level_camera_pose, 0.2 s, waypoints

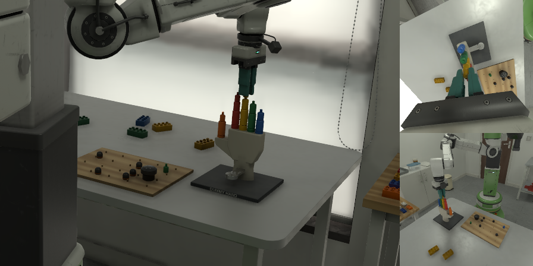R 150 391 1685, 1 100 0, -60 1 -80, 14. Base. Camera 651, 2 29 96, 100 -6 0
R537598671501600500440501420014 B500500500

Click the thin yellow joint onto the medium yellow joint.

R537600671501600500440501420000
